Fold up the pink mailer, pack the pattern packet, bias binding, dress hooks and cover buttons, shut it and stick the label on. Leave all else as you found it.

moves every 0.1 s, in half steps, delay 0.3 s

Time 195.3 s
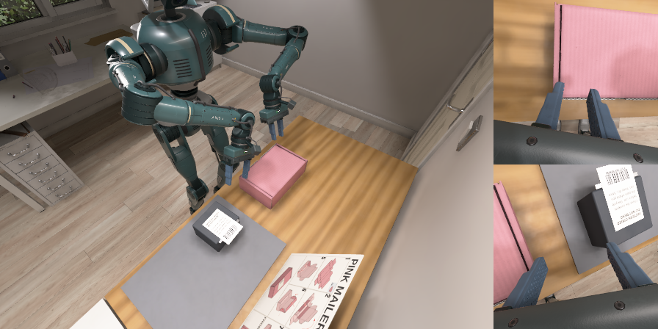C550 R486670373486588455431458440075e433587370 L527669428517594470421494439030e549605512

R484498466495538497500 L491498492504504505500e499492487
R483498463494538498500 L491498492506506506500
R483496463494540498503 L491498492505506508500
R482496465494540498500 L491498492503504507500
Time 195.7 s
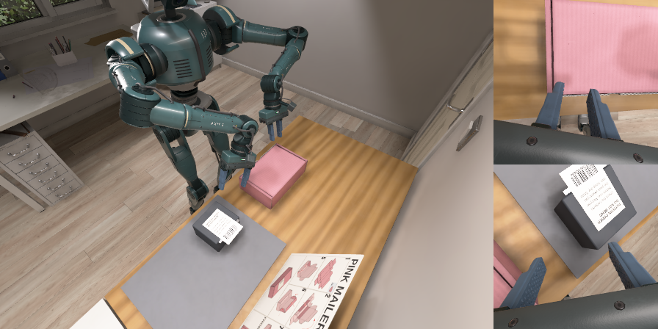C550 R483669366475587458417458463079e432588369 L525669426512595472420493441030e549604509

R483496463496538500500 L491498492503504507500
R483496463496538500500 L491498492504506505500
R483496463493538500500 L491498492506504506500
R484496466494538501500e503504502 L491498492504504505500
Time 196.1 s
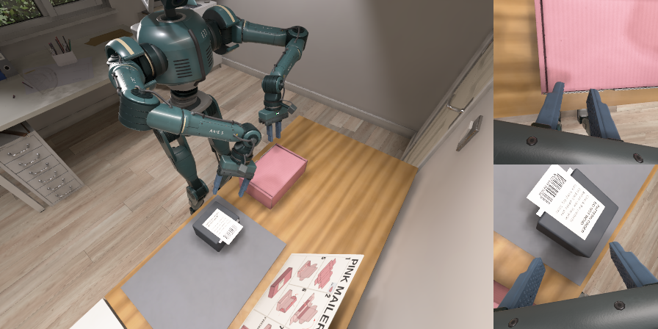C550 R479669358464586463410458490082e431590369 L523668424507596474418491444030e548604507

R484496466494538501500e505502503 L491498492503504507500
R483496463494538501500 L492498490503506507500
R483498463494538501500 L492498490504506505500
R482498465494538501500 L491498492506504506500
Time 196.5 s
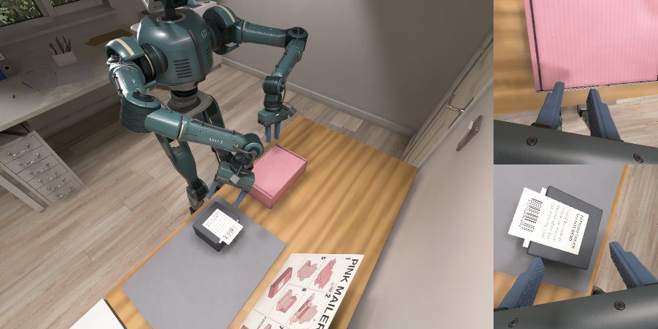C550 R475668351454584472411457518082e432591369 L521668423502597477416489446030e548604504

R484496466494538501500 L491498492506504506500
R484496466493538503500 L491498492503504507500
R485498467495536504500 L491498492503504507500
R491498477496522502500
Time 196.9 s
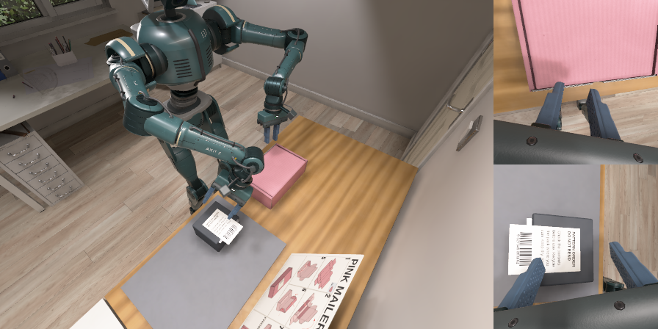C550 R472667343447583482420458543082e433594369 L519667421497598481415487449030e547604501

R495498492500508500500 L498500499502502501500
hold
R500500500
B501500501
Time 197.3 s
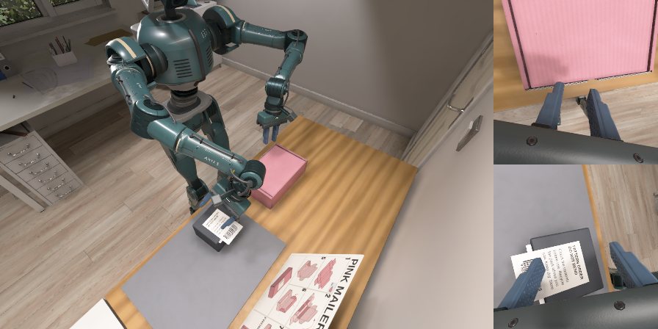C550 R469667339443581490430457557082e435597370 L518667420494598482414485450030e547604500

B508501508
B519504517
B526505523
B521504519
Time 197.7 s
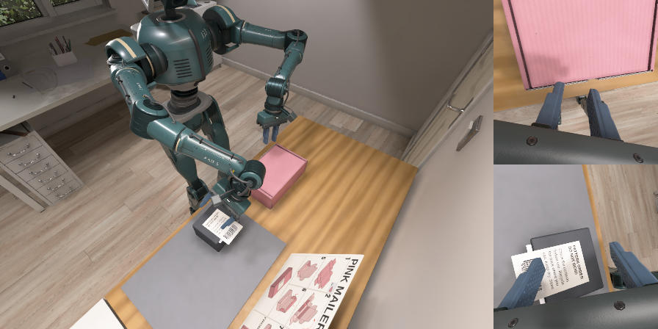C550 R471667338443582490429458556082e436597369 L519667420494598482415486450030e547604500

hold
hold
hold
hold
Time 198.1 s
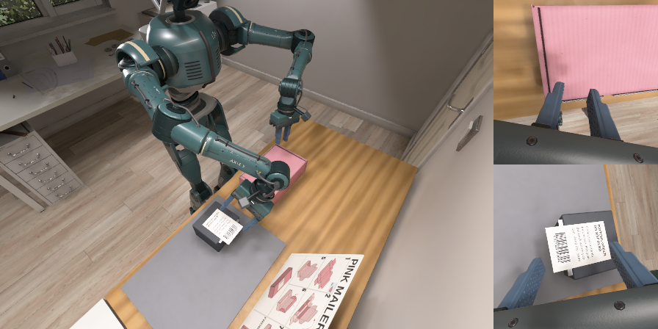C550 R487667337443581487426457552082e449597366 L531668420494598482417485446030e554604502

hold
hold
hold
R497524501
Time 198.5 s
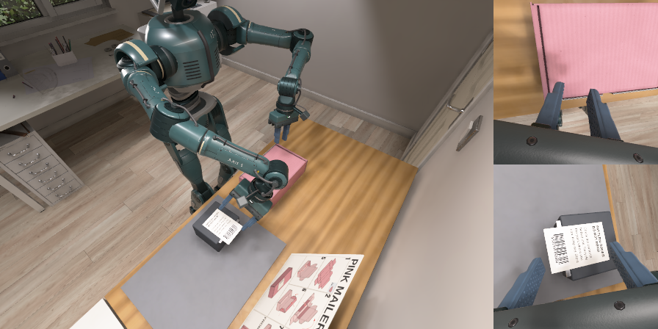C550 R485667337444582487426457553082e448597366 L529667421495598482417485446030e553604502

R493548500
R486560500
R482556498498502499500
R474554496
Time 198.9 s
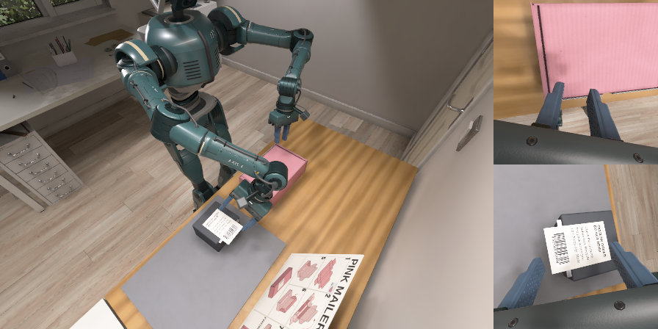C550 R484672337444582487426457553082e448600366 L529667421495598482417485446030e553604502

R471548494
R480530494
R494510498
R500486500
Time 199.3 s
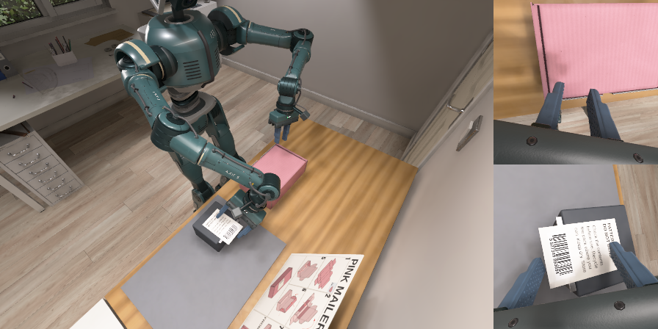C550 R480683336444582487427458554082e446606365 L529667421495598482417485446030e553604502

R500474500
R497470501
R495474504e493478493
R494476506e490474494
